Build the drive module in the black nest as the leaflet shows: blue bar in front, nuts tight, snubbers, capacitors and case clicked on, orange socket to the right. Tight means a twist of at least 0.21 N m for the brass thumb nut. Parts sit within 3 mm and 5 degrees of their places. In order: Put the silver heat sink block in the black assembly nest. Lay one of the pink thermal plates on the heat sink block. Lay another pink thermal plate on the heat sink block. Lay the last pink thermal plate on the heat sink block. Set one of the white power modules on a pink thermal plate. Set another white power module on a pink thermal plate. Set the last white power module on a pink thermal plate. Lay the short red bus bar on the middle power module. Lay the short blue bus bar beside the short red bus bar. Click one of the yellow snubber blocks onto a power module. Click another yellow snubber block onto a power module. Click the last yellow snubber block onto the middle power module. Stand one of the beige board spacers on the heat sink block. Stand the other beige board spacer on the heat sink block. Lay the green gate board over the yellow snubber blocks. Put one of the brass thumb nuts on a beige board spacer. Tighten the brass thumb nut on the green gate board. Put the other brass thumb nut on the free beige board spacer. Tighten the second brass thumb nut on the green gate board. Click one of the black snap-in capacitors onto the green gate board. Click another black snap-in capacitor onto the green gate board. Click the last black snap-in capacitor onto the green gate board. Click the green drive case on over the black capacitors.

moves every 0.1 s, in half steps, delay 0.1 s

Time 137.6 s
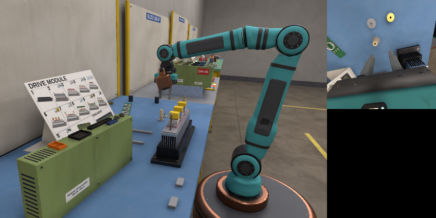C516 R501574553500600500596500473040

R486544527
R495526512
hold
hold
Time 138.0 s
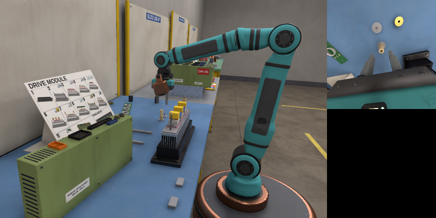C516 R498582558500600500596500473040

hold
hold
R500512500
R500530500500502500500
R500554500
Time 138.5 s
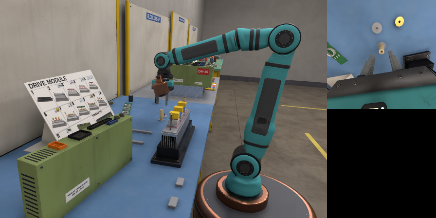C516 R498584558500600500596500473040

R500568500
R502562500
R502546500
R502524500
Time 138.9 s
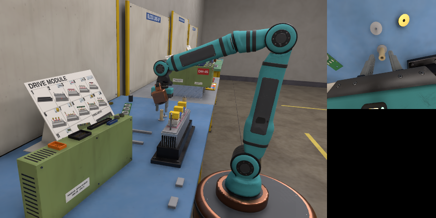C516 R498594558500600500596500472040

hold
R502502498
hold
R502498498500500500460
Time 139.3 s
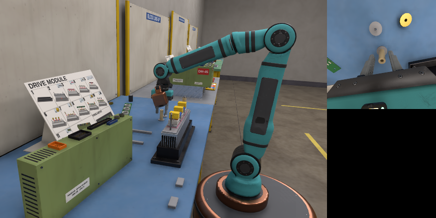C516 R498595558500600500596500472040

hold
hold
hold
hold
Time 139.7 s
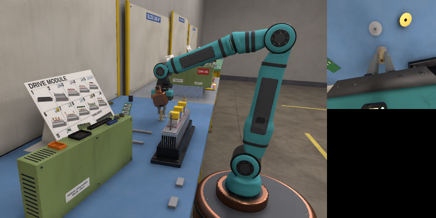C516 R498595558500600500596500472017

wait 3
R502484500
R502466500
R502432500
R502402494
R501382476
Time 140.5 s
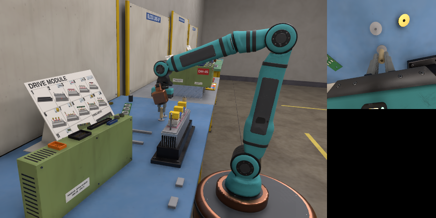C516 R498590558500600500596500472017

R503376452
R507388422
R508406398
R511426378
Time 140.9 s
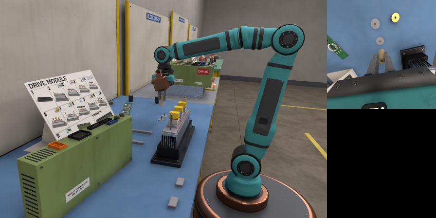C516 R498571551500600501596500472017

R510442368
R510452362
R510458360
R510460358
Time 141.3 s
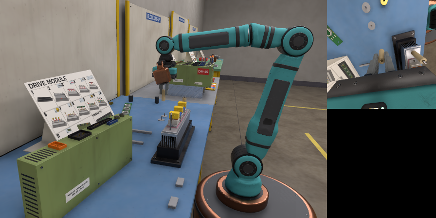C516 R500561530500600501596500472017

R510460358
R510460358
R510460358
R510460358
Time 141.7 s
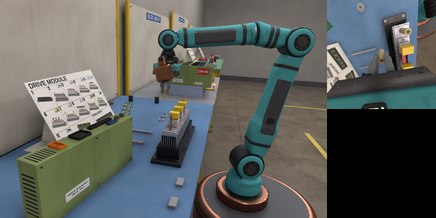C516 R501555508500600502596500472017

R510460358
R510462358
R510462356
R510462356
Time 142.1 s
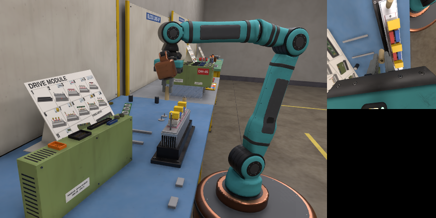C516 R503549485500600501596500472017

R510462358
R510470360
R510482366
R508510392
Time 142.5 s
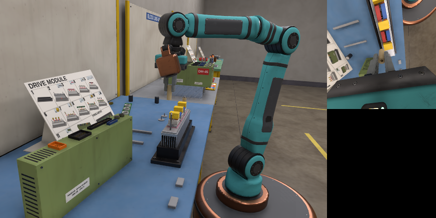C516 R504543463500600501596500472017

R507534422
R504544458
R503538482
R502524494
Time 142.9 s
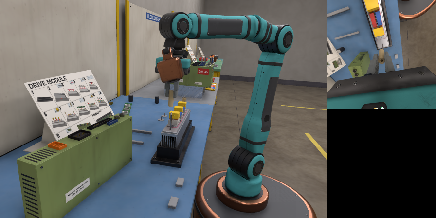C516 R505547450500600501596500472017

hold
hold
hold
hold
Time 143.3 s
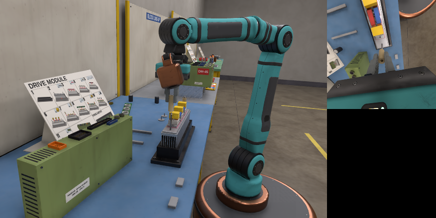C516 R505550450500600501596500472017

hold
hold
hold
R504498502
R504498504
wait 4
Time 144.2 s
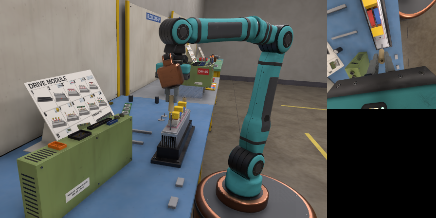C516 R505550450500600501596500472017

R504502500498498500500
R506506500
R506510502
R506514502
R504522502
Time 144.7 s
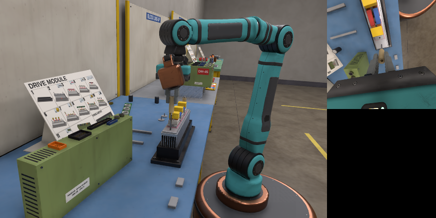C516 R505552450500600500596500473017

R502528500
R502538500
R502546500
R502554500
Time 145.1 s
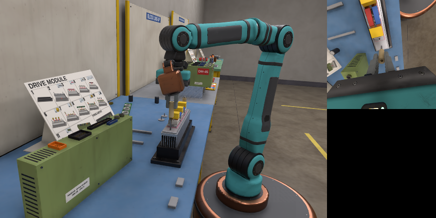C516 R506557450500600500596500473017

R502554500
R502548500
R502536502
R504526502
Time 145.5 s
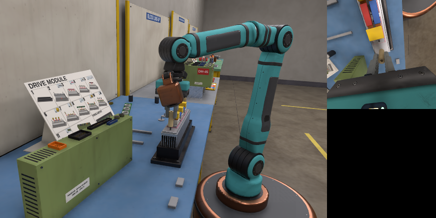C516 R505566450500600500596500473017

R504518502
hold
hold
R502500500
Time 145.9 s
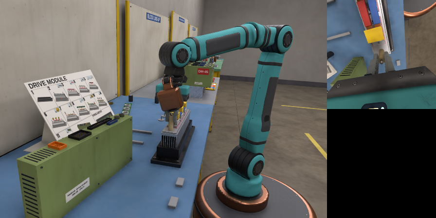C516 R506568450500600500596500473017

hold
hold
R502500500500500500515
R502500500500500500513
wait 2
R502490502
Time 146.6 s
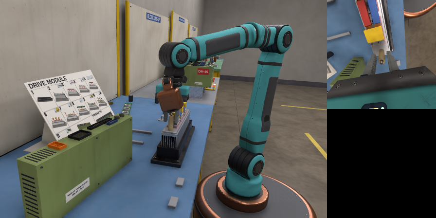C516 R506568450500600500596500473030

R502476502
R500448506
R497416510
R490396529500500502524
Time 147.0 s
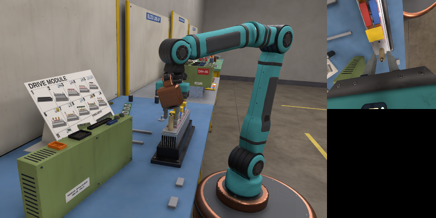C516 R505562451500600500596500473030

R479394559500498500500
R467414592
R455444616500496500500
R450476629
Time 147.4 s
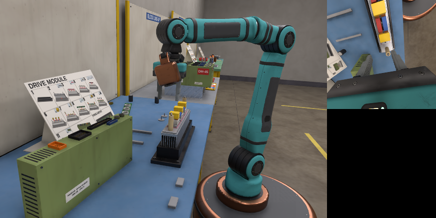C516 R501548462500600499597500474054

R448500635502496500500
R446516637502494500500
R446526637502492500500
R446532637502492502500
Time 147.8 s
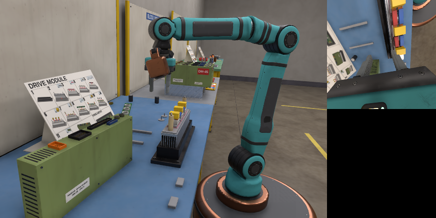C516 R492549483501600499597499477054

R448534637502492502500
R448536637502492502500
R446536637502490500500
R446536637502488500500
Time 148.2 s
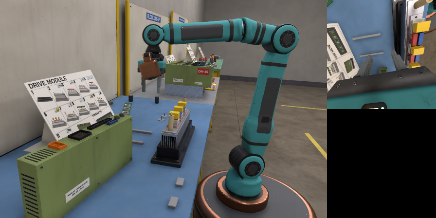C516 R483554505500600499598500482054

R446536635502488500500
R448536635502488500500
R448536635502490500500
R446536637502490502500
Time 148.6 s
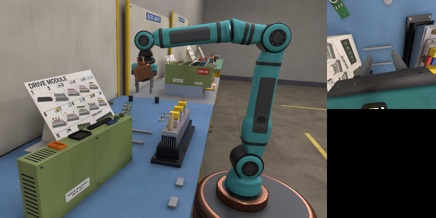C516 R474560526501600499599499488054

R446536637502490502500
R448536635502488500500
R448536635504488500500
R446534635504490500500
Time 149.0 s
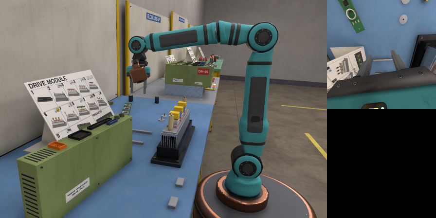C516 R465566548500600499600500494054

R446536635502490500500
R446536635502490500500
R446536635502490500500
R446538635502492502500
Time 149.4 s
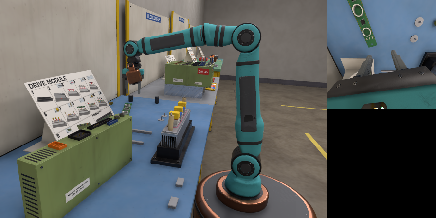C516 R456572569500600499600500500054

R448542633502492502500
R451554625
R455568616502494500500
R463580592
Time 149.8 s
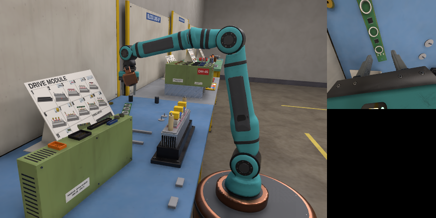C516 R448579590500600499600500503054

R474584567502496500500
R484576539
R493556518
R498536506502498500500
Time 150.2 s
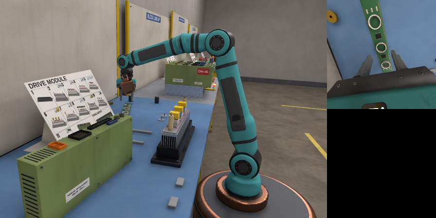C516 R444592599500600499600500505054

hold
hold
hold
hold
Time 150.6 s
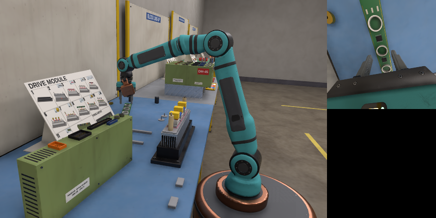C516 R444595599500600500600500506054

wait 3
R500498496
hold
hold
R502496496
hold
hold
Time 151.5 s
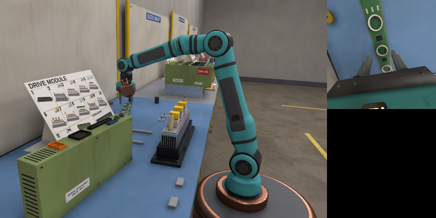C516 R444595599500600500600500506054

R502506498
R504518500
R504534500
R504542500
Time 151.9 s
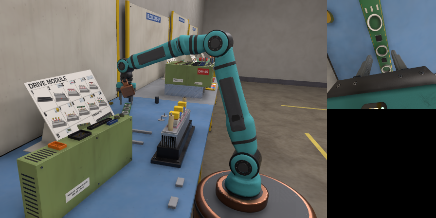C516 R444597599500600500600500506054

R504540498
R502530498
R502516498
hold
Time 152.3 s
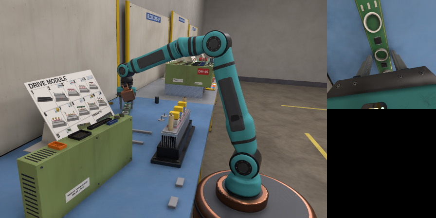C516 R445603599500600500600500506054

hold
hold
R502496498500502500460
R502496498500502500460
R502496498500500500460
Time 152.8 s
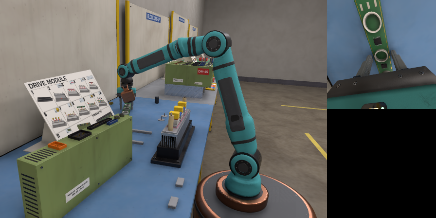C516 R445603599500600500600500505041

R500498498500500500464
hold
hold
hold
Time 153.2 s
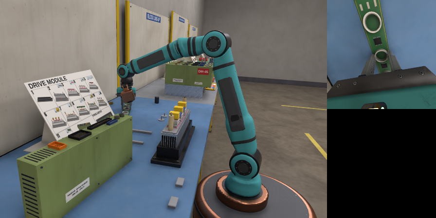C516 R445603599500600500600500505036

hold
R502482498
R504462496
R511428485
R520402469
R535392442500502500500
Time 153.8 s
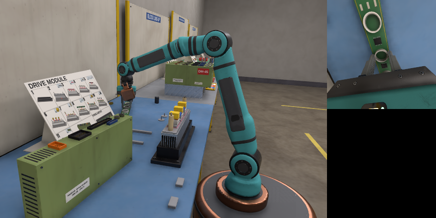C516 R445597598500600500600500505036

R549396419500504502500
R562414395500506500500
R571430384500506500500
R573442376500508500500
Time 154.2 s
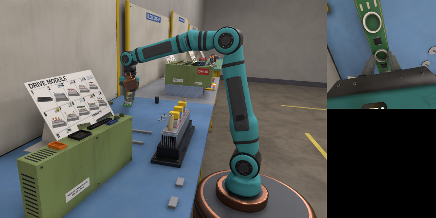C516 R453582585500600500600500503036

R575450374500508500500
R575454374498510500500
R577456374498512500500
R577456374498514500500
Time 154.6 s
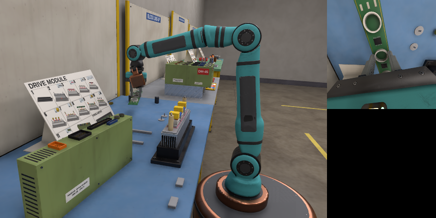C516 R465574565499600501600501498036

R578454372498514500500
R578454372498512500500
R578454372498512500500
R577454374498512500500
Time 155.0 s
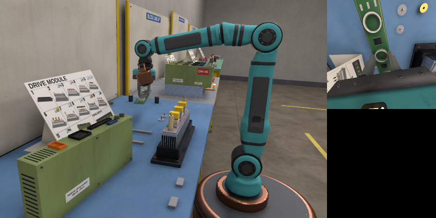C516 R475568548499600500600501491036

R577456374498514500500
R577456374498514498500
R577456374498514498500
R578456372498512500500
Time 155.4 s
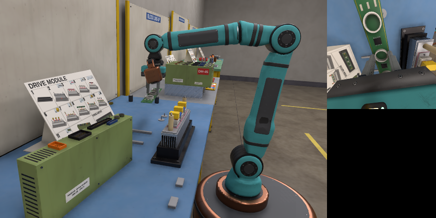C516 R489560525500600500599500483036

R577454374498510500500
R578454372498510500500
R575456374498508500500
R575462374498508500500
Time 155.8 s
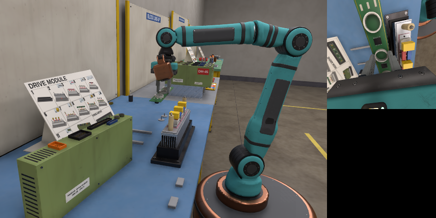C516 R501553505500600501597501477036

R573474380
R562502399
R546528427498502498500
R527542457
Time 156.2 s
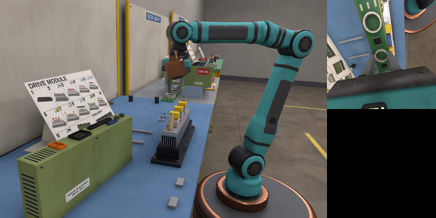C516 R512550487499600501597501474036

R513538479
R504524492
R502510498
hold
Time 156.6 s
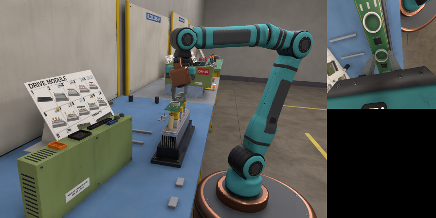C516 R514556483500600500597500474036

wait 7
R502498502
hold
hold
hold
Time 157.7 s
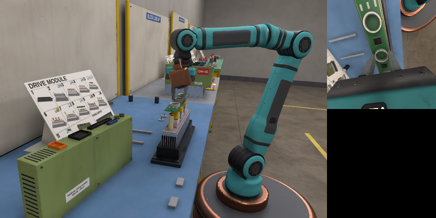C516 R514556483500600500597500474036

hold
R502504500
R502508500500500502500
R502514500
R502514500
R502514500
